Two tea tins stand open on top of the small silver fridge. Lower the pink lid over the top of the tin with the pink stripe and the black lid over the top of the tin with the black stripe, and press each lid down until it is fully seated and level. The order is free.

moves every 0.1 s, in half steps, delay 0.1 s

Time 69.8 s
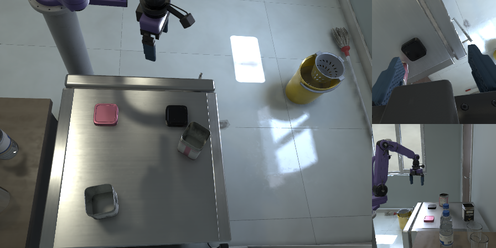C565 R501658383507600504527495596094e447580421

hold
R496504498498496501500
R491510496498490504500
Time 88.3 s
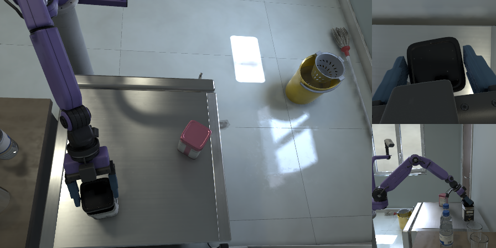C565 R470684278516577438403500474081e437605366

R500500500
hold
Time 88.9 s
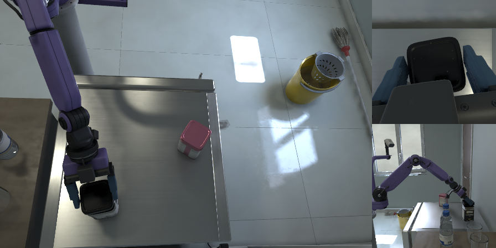C565 R470685277519574435403503475081e437604366

R503512501497500495500
R498512501
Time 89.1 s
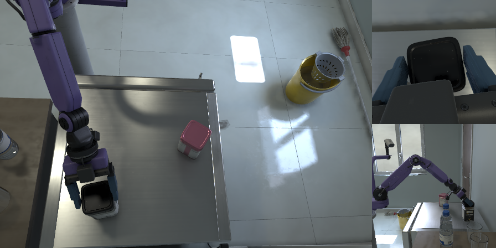C565 R470686277521572433403506476081e439605366

R503508501
R504504495
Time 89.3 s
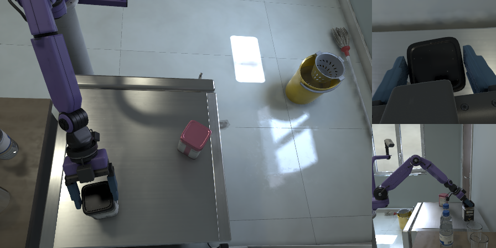C565 R470687277521571433403506476081e440605366

R506502494501500502500
R505502497503500505500
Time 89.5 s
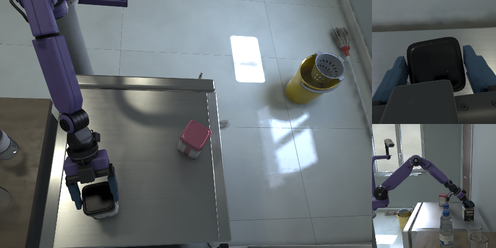C565 R470688277521571433403506476081e440606365

R502506499504500507500
R500512500506500510500
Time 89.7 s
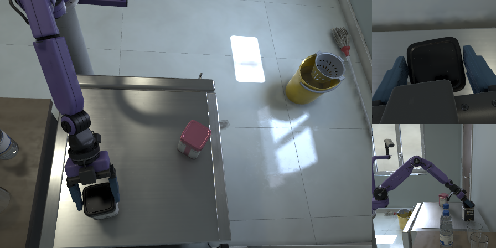C565 R471688277520572434403505476081e440606365

R500514500505500509500
hold
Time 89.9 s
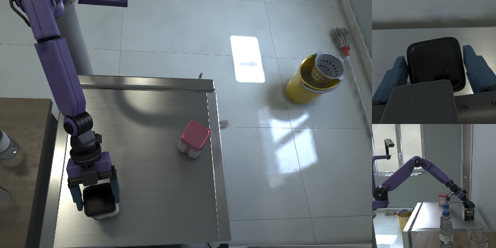C565 R471689277517574435403502476081e440607364

R500502500501500502500
hold
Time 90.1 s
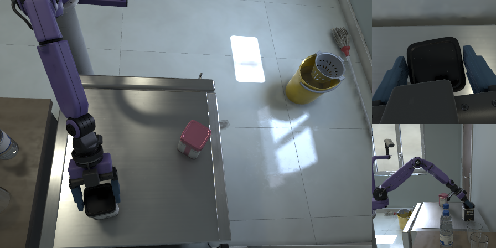C565 R471690277516575436403500476081e441608364

hold
R500510500
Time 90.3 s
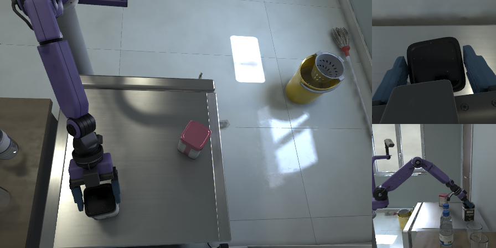C565 R471690277515576436403500476081e441608364

R500520500
R500522500
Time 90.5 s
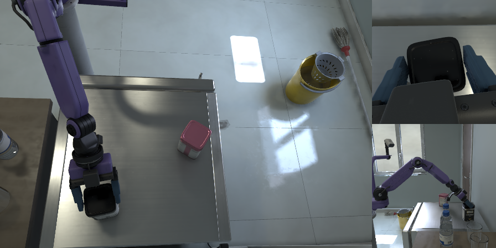C565 R471691277515576436403500476081e441608363

R499526503
R501528502
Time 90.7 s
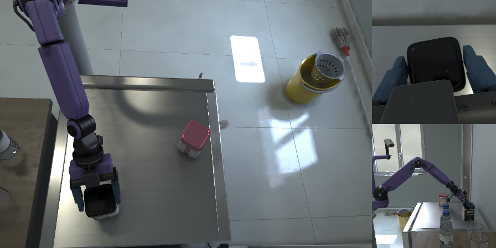C565 R471692277516575436403500476081e442609363

hold
R499514503
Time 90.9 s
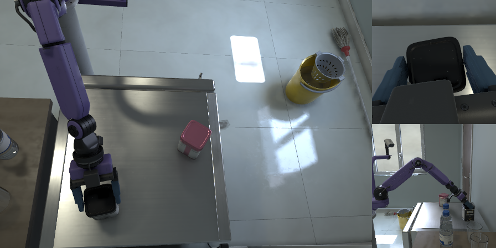C565 R471692276515574435403500476081e442609363

R499504503
R499498503
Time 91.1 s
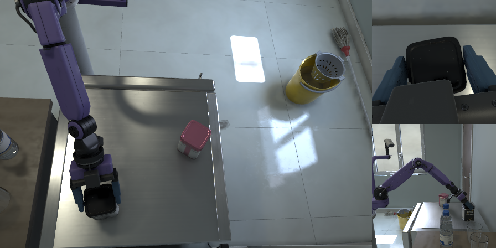C565 R471693276515575435403500476081e442609363

R499492503
hold
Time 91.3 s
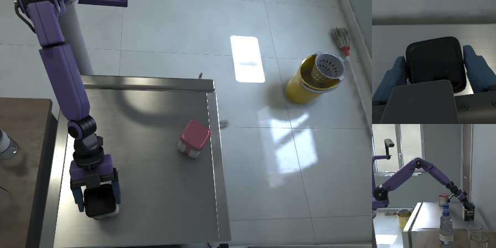C565 R471693277515575436403500476081e442609363

R502494499
hold
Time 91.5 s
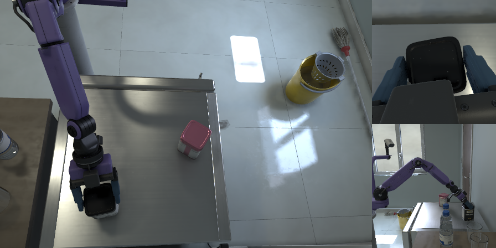C565 R471692277515576436403500477081e441609363

hold
R500502500500500500513
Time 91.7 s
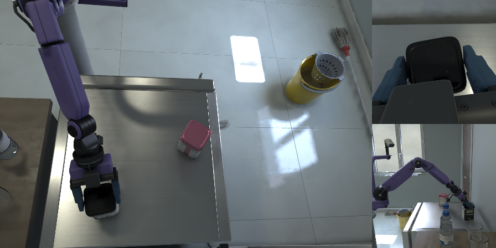C565 R471692277515576436403500476081e441609363

R500506500
R500506500
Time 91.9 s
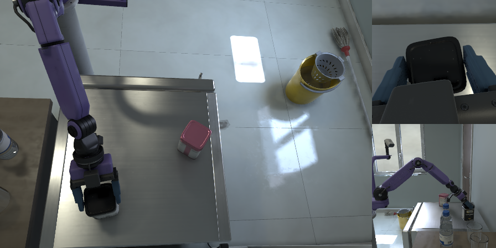C565 R471692277515576436403500476081e441609363

R499500503
R498484508
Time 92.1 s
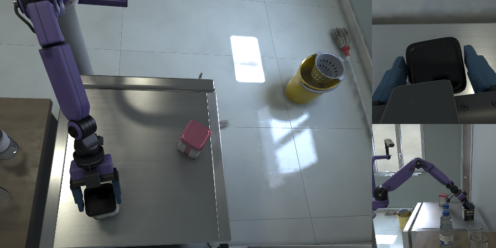C565 R471693277515576436403500476094e442609363

R495464515
R492444526
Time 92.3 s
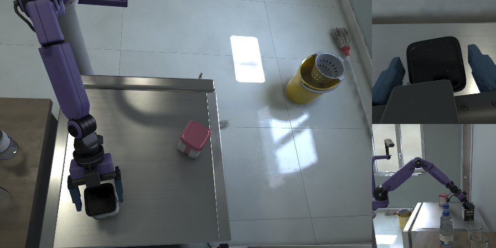C565 R471691277515576436403500476094e441608364

R491430537
R489430545
